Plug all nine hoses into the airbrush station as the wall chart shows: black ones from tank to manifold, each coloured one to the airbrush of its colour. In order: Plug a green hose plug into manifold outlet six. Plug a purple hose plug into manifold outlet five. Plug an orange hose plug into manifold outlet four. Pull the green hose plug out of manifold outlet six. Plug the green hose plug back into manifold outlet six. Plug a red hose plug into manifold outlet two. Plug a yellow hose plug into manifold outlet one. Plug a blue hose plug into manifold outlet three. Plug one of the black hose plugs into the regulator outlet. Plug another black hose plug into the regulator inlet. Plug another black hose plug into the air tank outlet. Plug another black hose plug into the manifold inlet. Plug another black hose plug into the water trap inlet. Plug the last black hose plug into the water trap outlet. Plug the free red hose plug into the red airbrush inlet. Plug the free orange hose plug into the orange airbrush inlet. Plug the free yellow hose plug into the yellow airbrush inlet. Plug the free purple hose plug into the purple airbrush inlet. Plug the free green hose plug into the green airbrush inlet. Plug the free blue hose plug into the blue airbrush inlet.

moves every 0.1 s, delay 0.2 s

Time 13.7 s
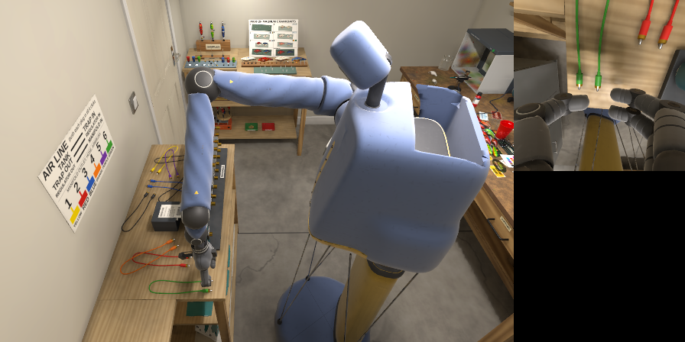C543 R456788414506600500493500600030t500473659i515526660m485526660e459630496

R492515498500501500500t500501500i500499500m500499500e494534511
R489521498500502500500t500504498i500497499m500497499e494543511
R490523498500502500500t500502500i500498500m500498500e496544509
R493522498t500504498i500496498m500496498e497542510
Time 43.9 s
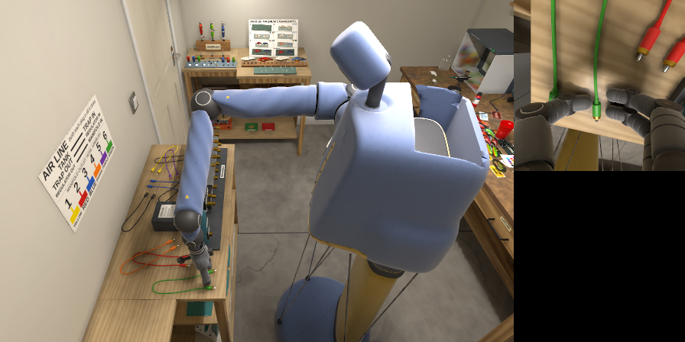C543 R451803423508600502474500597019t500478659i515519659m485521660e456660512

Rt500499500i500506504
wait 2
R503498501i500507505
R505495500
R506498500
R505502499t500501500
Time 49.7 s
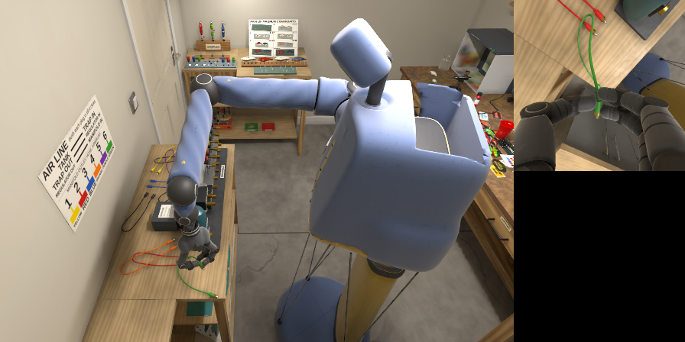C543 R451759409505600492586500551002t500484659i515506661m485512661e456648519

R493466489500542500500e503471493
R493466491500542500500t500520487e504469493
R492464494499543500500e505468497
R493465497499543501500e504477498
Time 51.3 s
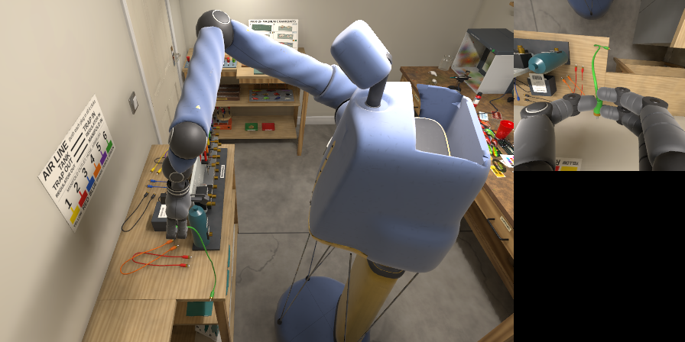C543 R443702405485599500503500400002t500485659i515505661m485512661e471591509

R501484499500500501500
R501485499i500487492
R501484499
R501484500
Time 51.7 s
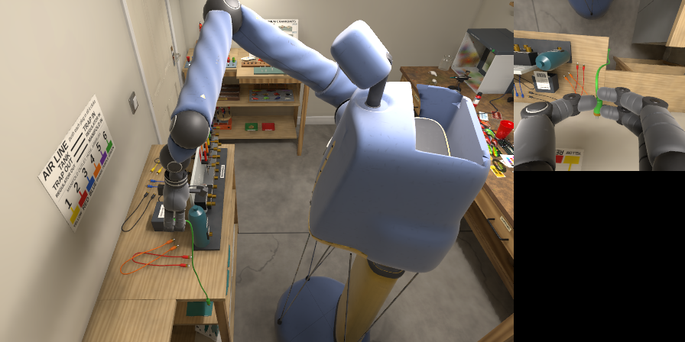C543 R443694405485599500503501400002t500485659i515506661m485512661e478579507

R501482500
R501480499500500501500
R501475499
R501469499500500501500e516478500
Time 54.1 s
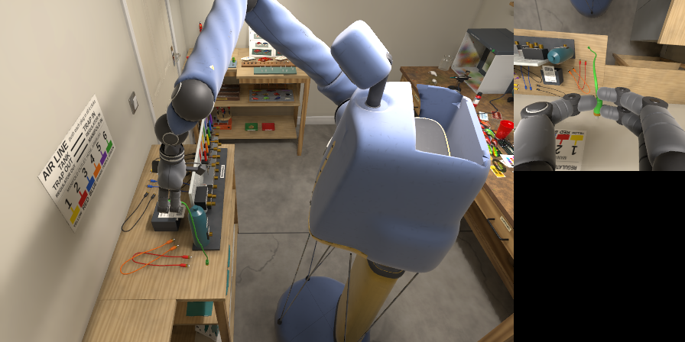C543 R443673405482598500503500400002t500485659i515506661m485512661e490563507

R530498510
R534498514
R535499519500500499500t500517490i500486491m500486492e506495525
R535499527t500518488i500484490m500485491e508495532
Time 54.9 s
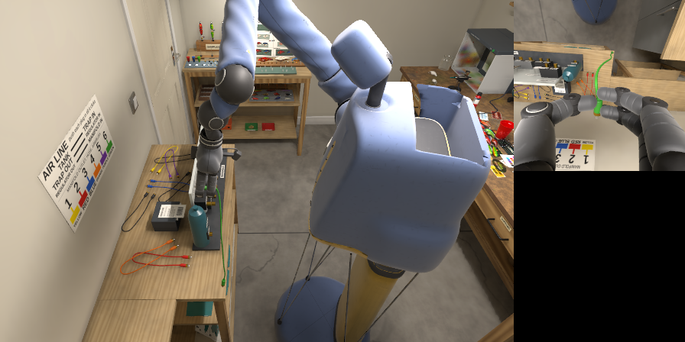C543 R467673422482598499504500400002t500485659i515506661m485512661e494559525

R536502558501501498500e520502559
R533502564501501497500e524506565
R528502569e529509571
R520502572501500497500e533513573
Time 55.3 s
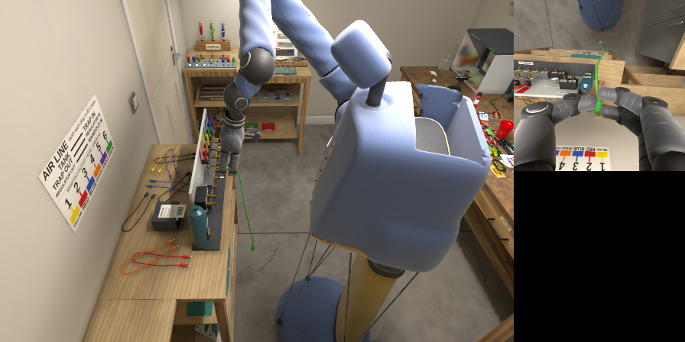C543 R480674446483599499503499400002t500485659i515506661m485512661e501559548

R513502572e536517572
R507503574501501497500e540521571
R503504574e544524568
R500503574501500498500e547527564
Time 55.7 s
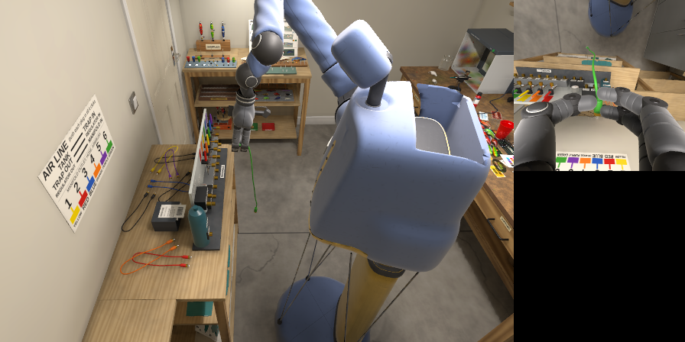C543 R487676477485599499503499400002t500485660i515506661m485512661e514564579

R500503574501500498500e550529560
R500503576501501498500e552531556
R500504577502501498500e553533551
R500503578e554534546
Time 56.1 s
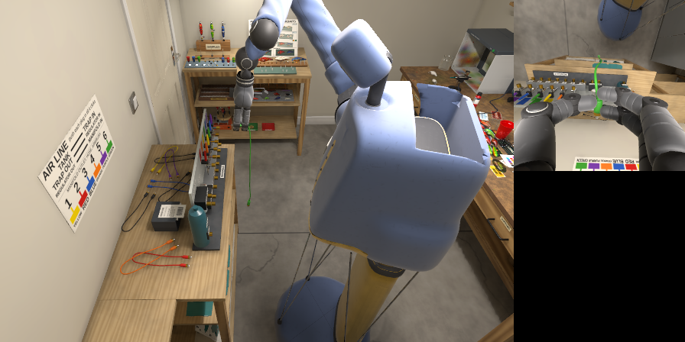C543 R486677505488599498503499400002t500485660i515505661m485512661e533574607

R499503581502500498500e555536543
R499504582e554532535
R500508582502501498500e555522525
R500511581e552514517
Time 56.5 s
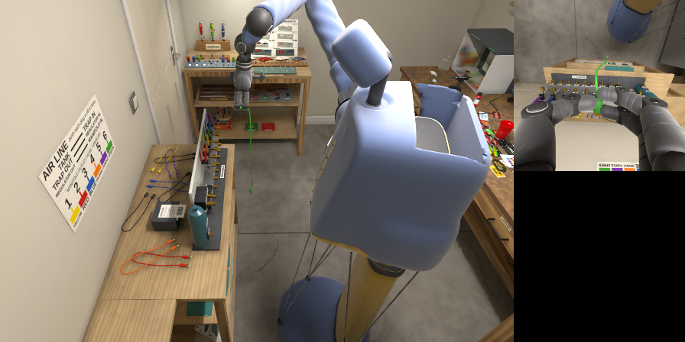C543 R484679543491600498503498400002t500485660i515505661m485512661e555589628

R500517576503501499500e544514514
R500525571e535515511
R500533563503500499500e526520511
R500539556e518526512
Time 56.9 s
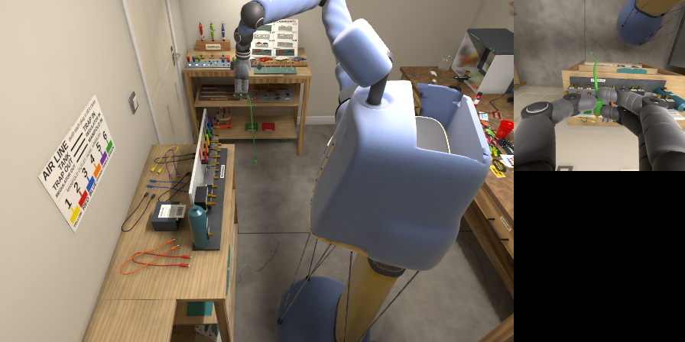C543 R483686576493600499502499400002t500485660i515505661m485512661e576596637

R501544548503500499500e512530513
R501548543e509531512
R501554538503501500500e507532511
R500561533e502531509
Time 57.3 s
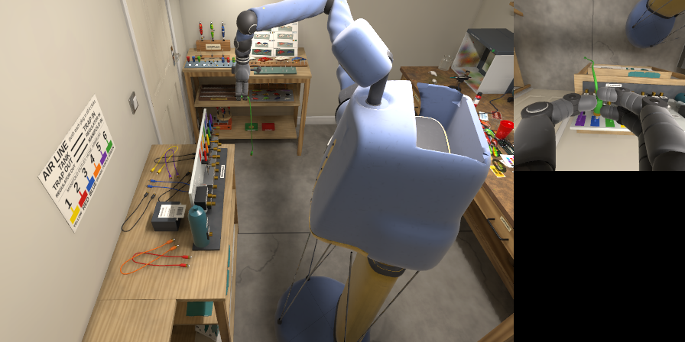C543 R482703599495600500502500400002t500485660i515505661m485512661e584606642

R500570525503500500500e495529508
R498575518e489528507
R494576509503500501500e481525505
R491573504e476524503
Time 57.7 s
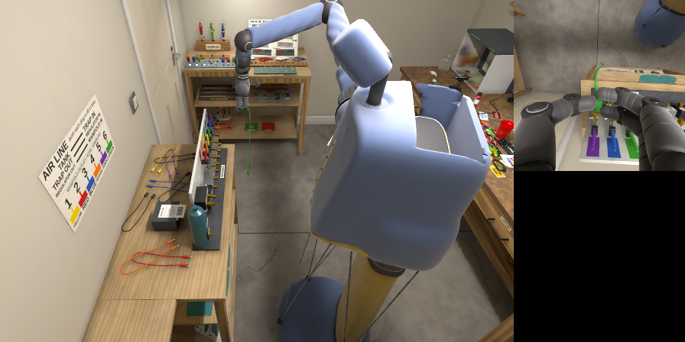C543 R481730612496600502502502400001t500485660i515505661m485512661e583617646

R487565500e471521501
R485557500e471519500
R486549499501500502500e471517498
R489544499e477522499
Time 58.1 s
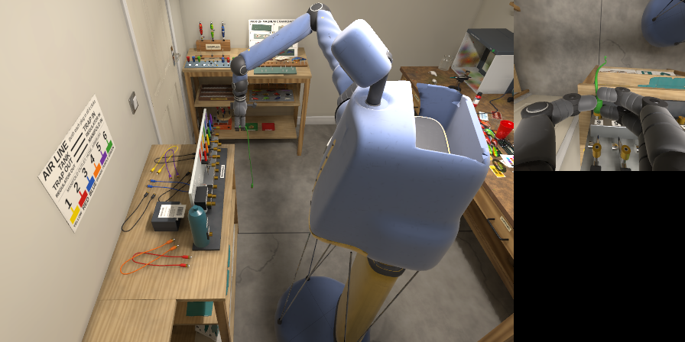C543 R476759614496600504501504400001t500485660i515505661m485512661e571625646

R490539499e486531502
R491534499e490538503
R488527499e491533502
R486519499e489528500
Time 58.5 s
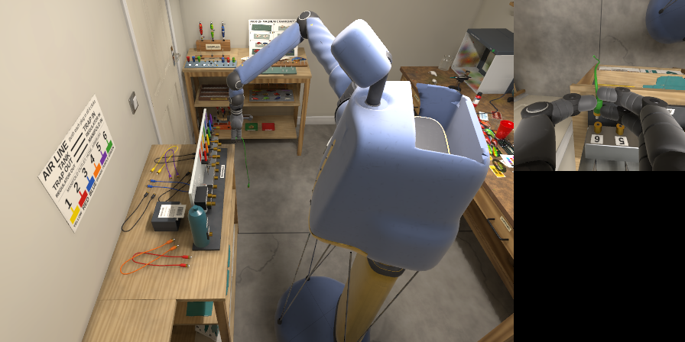C543 R471777613495600505501505400001t500485660i515505661m485512661e561633645

R485511498t500518488i500485490m500485491e492524500
R487505498t500515491i500487492m500487493e495519500
Re498512500
hold
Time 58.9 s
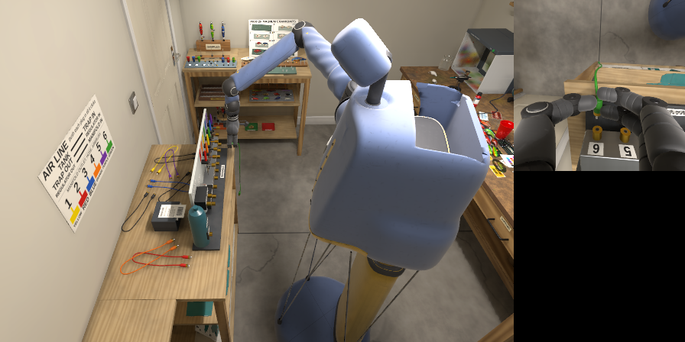C543 R465785613495600505501505400002t500485660i515506661m485512661e556645645

hold
hold
hold
hold
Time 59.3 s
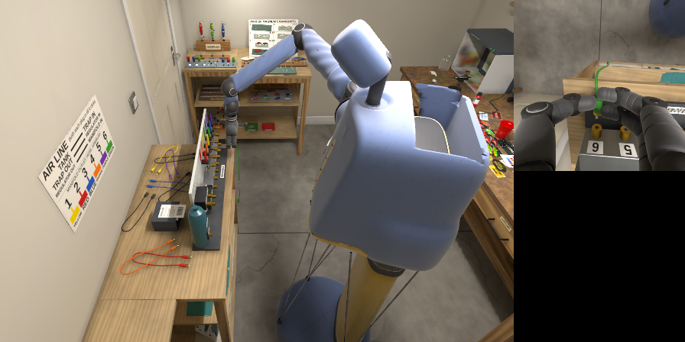C543 R464785613495600505501505400002t500485660i515506662m485512661e556647645

R500498499
hold
hold
hold
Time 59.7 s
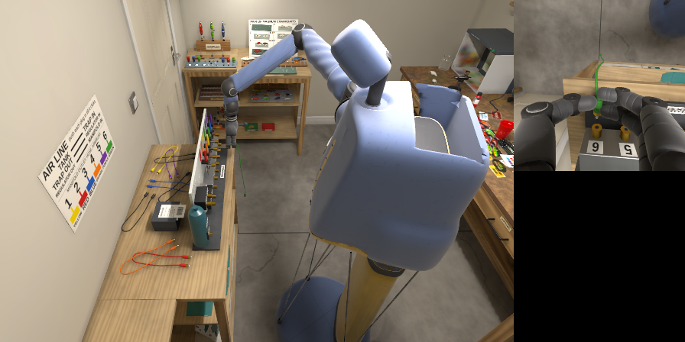C543 R464785613495600505501505400002t500485660i515506662m485512661e556647645

hold
hold
hold
hold
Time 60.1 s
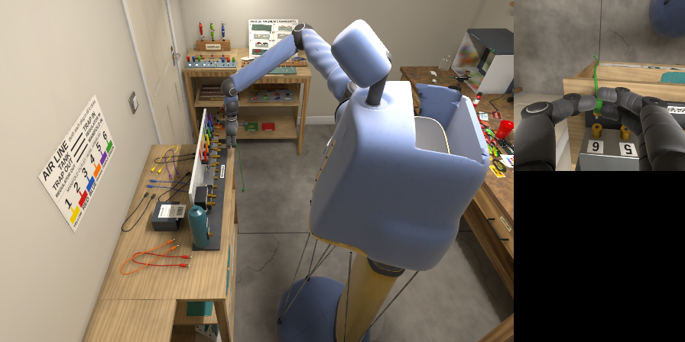C543 R464785613494600505501505400002t500485660i515506662m485512661e556647645

hold
hold
hold
R496500499501498499500
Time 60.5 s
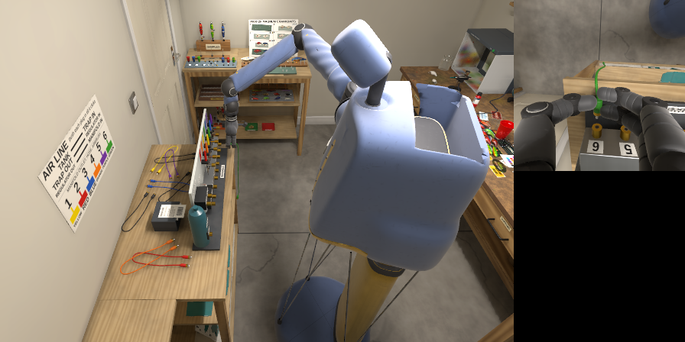C543 R464785613495600505501505400002t500485660i515506662m485512661e556647645

R492501499501496499500e491508498
R489501499e491511498
R491500499e495511499
R491498498
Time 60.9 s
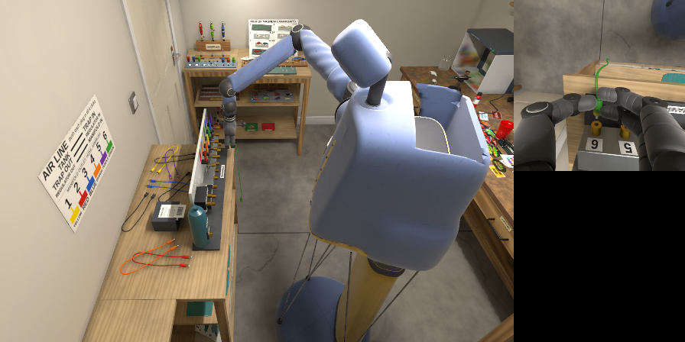C543 R461786613495600505505506400002t500485660i515506662m485512661e554648644

R494499498500499500500
R495498499497499500500
R497498499494500500500
R498498500493501500500t500517489i500485490m500486492
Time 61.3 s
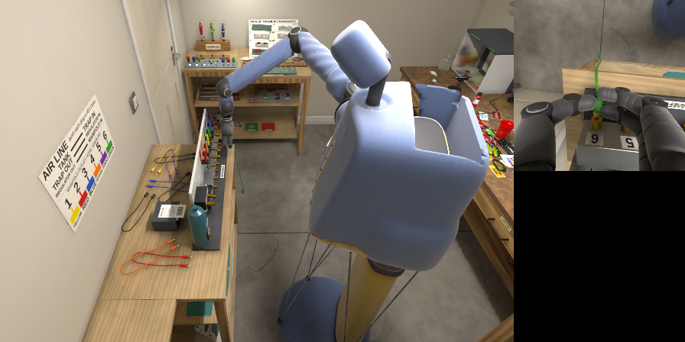C543 R458786613495600505505506400002t500485660i515506662m485512661e551651644

R498498499494500501500t500519488i500484489m500485491
R498498499496500501500t500520486i500482488m500483490
hold
hold
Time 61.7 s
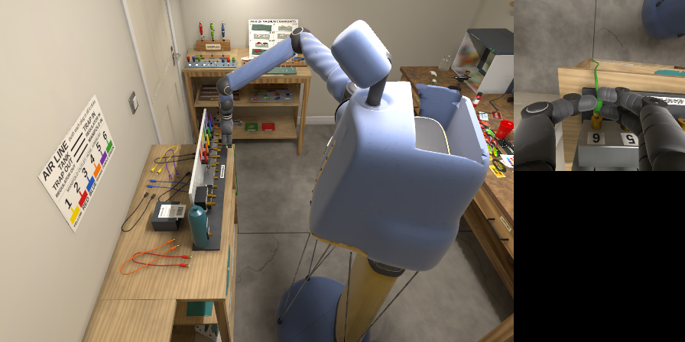C543 R457786613495600496505496400002t500485660i515506662m485512661e553652645

hold
hold
hold
hold
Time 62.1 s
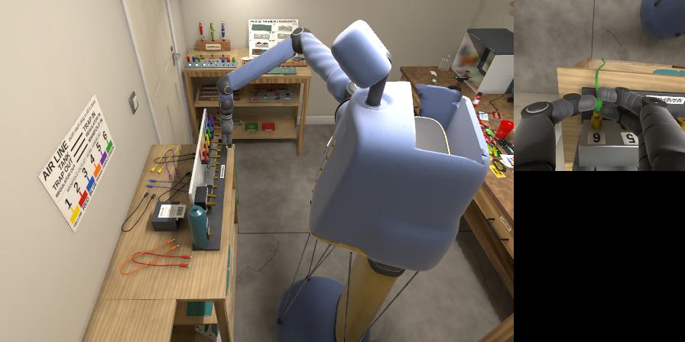C543 R457786613495600495505495400002t500485660i515506662m485512661e554652645

hold
hold
R496497499500500497500
R494496499501500495500
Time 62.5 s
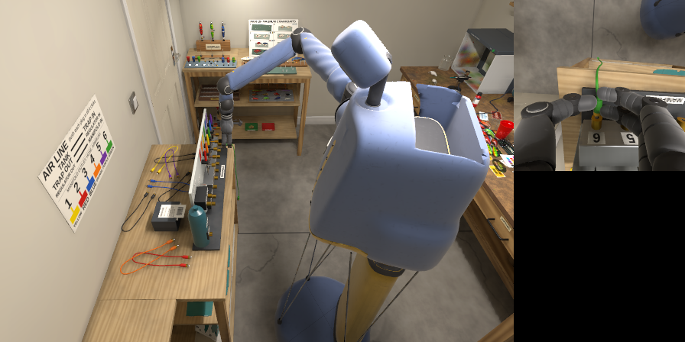C543 R457786613495600495505495400002t500485660i515506662m485512661e554652645

R492496498503499497500
R492497498506500499500
R493497498507500500500
R493497498507500500500
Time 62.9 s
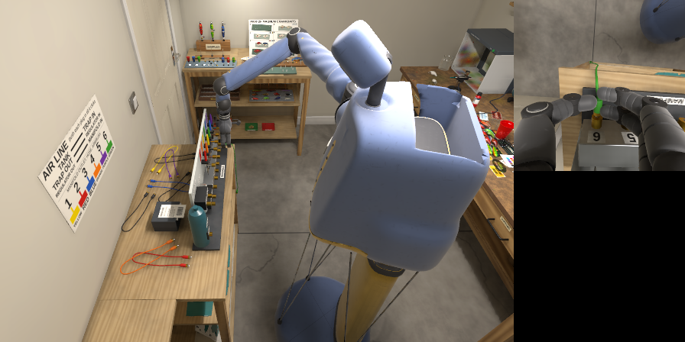C543 R457786613500600498505498400002t500485660i515505662m485512661e549651643

R493497498503500500500
R495497499499500499500
R496497499
hold
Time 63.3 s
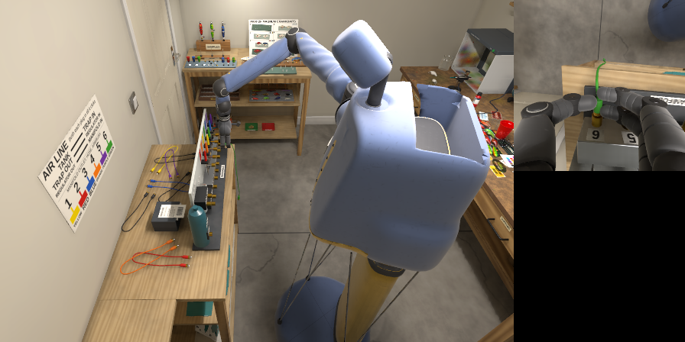C543 R456786613498600503505503400001t500485660i515505662m485512661e548651643

hold
hold
hold
hold
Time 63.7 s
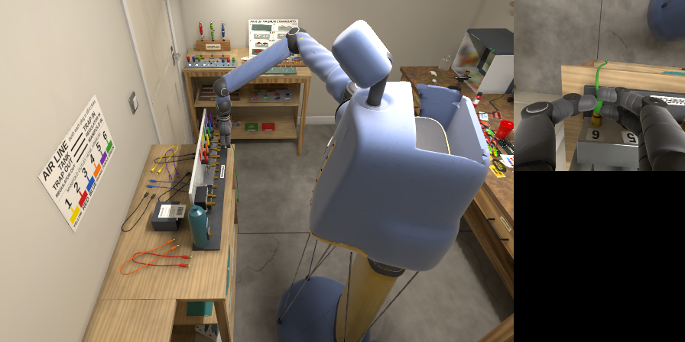C543 R456786613498600502505503400001t500485660i515505662m485512661e548651643

hold
hold
hold
R496499498502500501500
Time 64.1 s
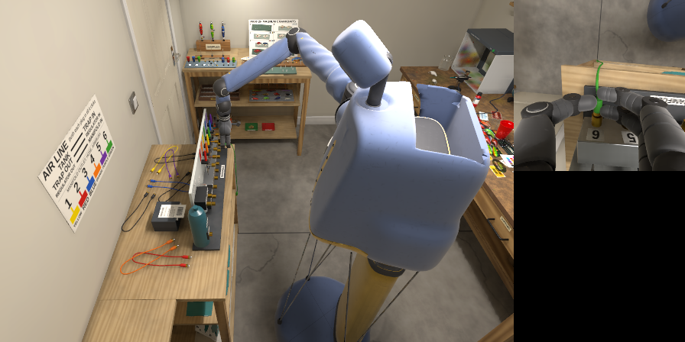C543 R456786613498600502505503400001t500485660i515505662m485512661e548651643

R496501498503500504500
R496501499499497504500
R495501500495495503500
R495501500493499502500
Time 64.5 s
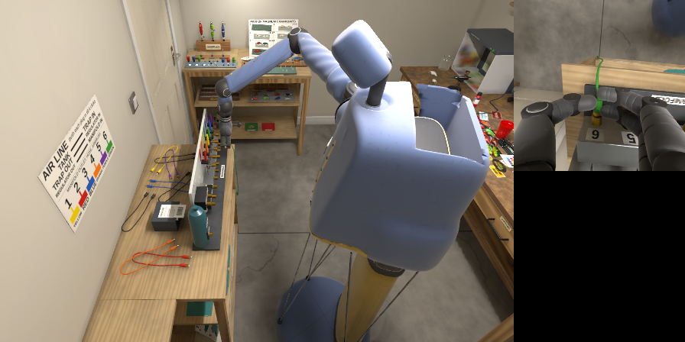C543 R456786613493600505505505400002t500485660i515505662m485512661e550651644

R494500498494504501500
R494499497499506498500e491499498
R494498496504506496500e481496495
R494499497506502497500e480495494
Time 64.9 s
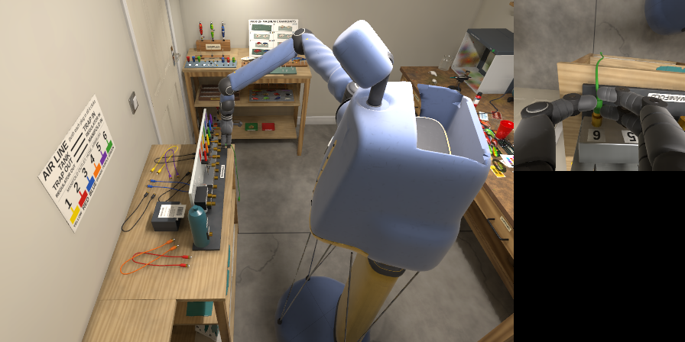C543 R456787613491600496505497400002t500485660i515506662m485512661e555653645

R494499498506497499500e487498496
R495499500502496500500
R495499500497498500500
hold
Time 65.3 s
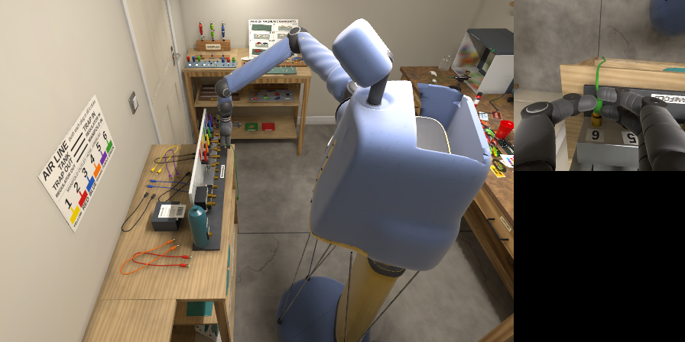C543 R456786613494600504504504400002t500485660i515505662m485512661e550651643

R495499499498500500500
hold
hold
hold
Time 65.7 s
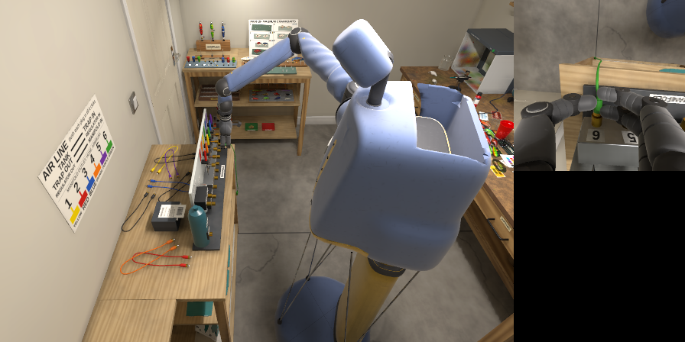C543 R456786613495600500505500400002t500485660i515506662m485512661e551651644

hold
hold
hold
hold
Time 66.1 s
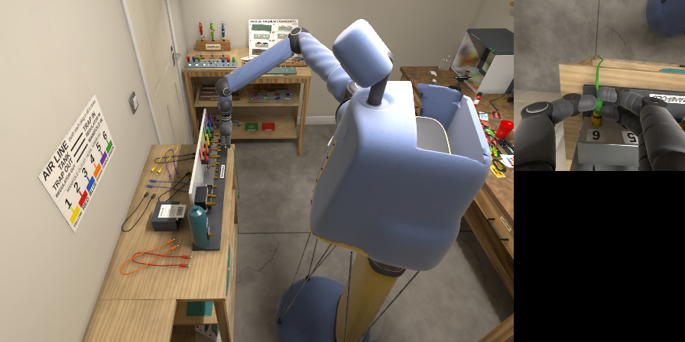C543 R456786613495600500505500400002t500485660i515505662m485512661e551651644

hold
hold
hold
hold
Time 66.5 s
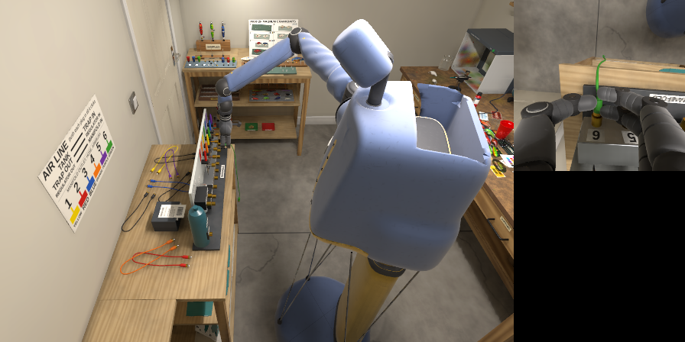C543 R456786613495600500505500400002t500485660i515505662m485512661e551651644

hold
hold
hold
hold
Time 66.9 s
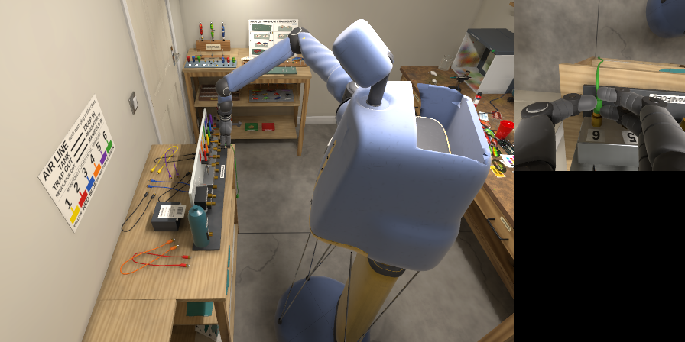C543 R456786613495600500505500400002t500485660i515505662m485512661e551651644

hold
hold
hold
hold
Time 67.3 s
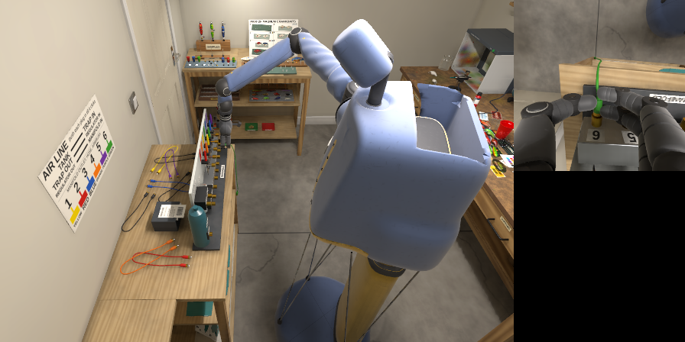C543 R456786613495600500505500400002t500485660i515505662m485512661e551651644

hold
hold
hold
hold
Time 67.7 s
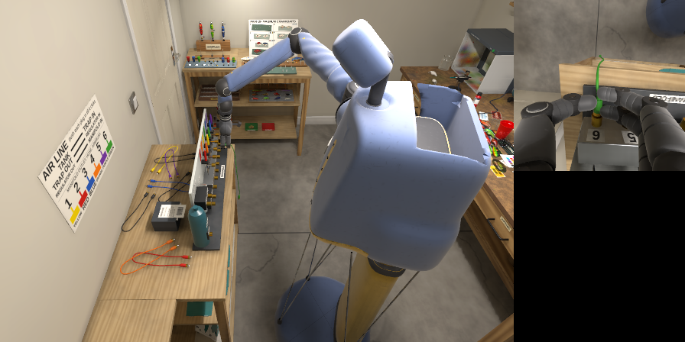C543 R456786613495600500505500400002t500485660i515505662m485512661e551651644

hold
hold
hold
hold
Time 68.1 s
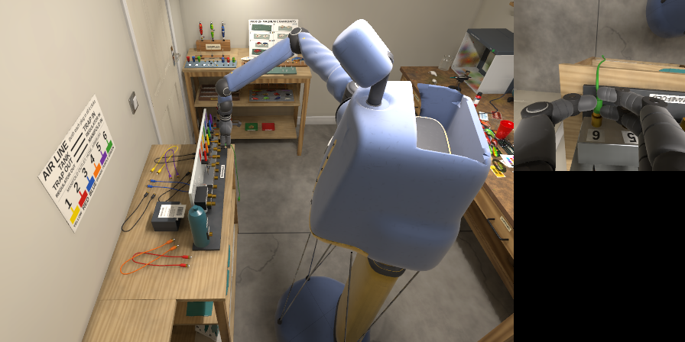C543 R456786613495600500505500400002t500485660i515505662m485512661e551651644

hold
hold
hold
hold
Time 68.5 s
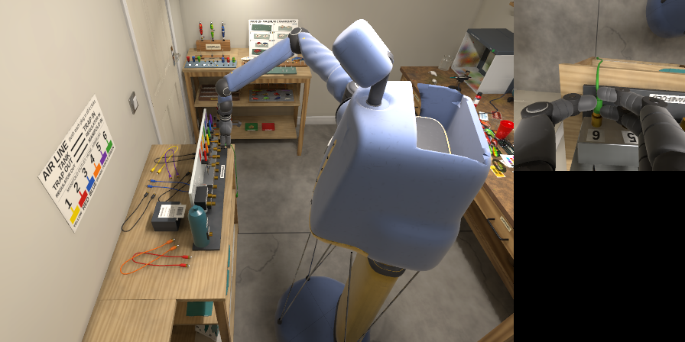C543 R456786613495600500505500400002t500485660i515505662m485512661e551651644

hold
hold
hold
hold
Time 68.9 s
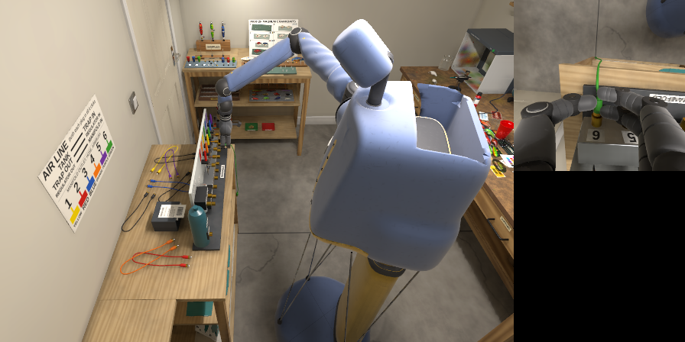C543 R456786613495600500505500400002t500485660i515505662m485512661e551651644

hold
hold
hold
hold
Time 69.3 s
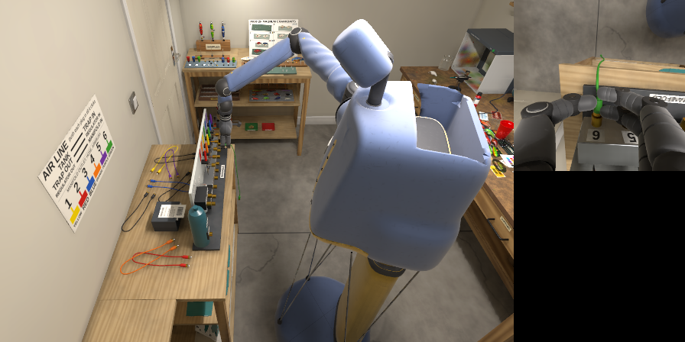C543 R456786613495600500505500400002t500485660i515505662m485512661e551651644

hold
hold
hold
hold
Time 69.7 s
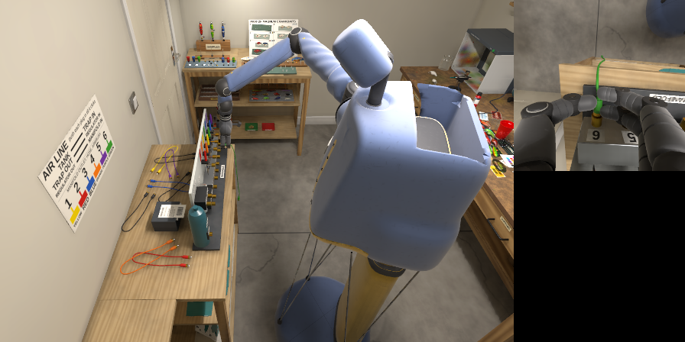C543 R456786613495600500505500400002t500485660i515505662m485512661e551651644

hold
hold
hold
hold
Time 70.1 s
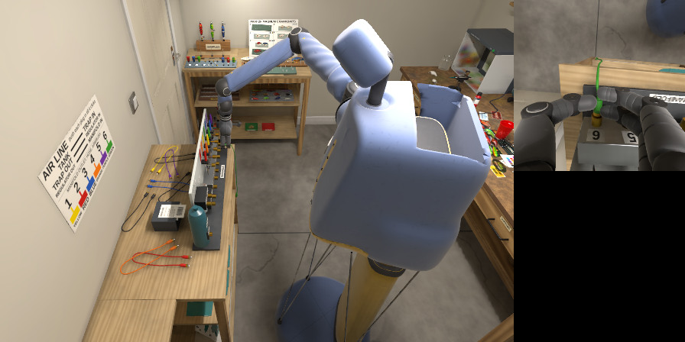C543 R456786613495600500505500400002t500485660i515505662m485512661e551651644

hold
hold
hold
hold
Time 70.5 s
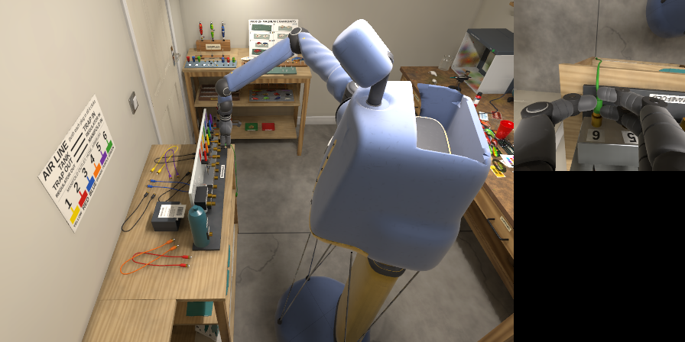C543 R456786613495600500505500400002t500485660i515505662m485512661e551651644

hold
hold
hold
hold
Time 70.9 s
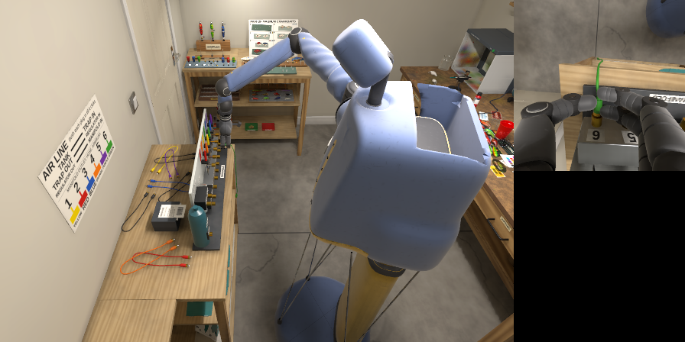C543 R456786613495600500505500400002t500485660i515505662m485512661e551651644

hold
hold
hold
hold
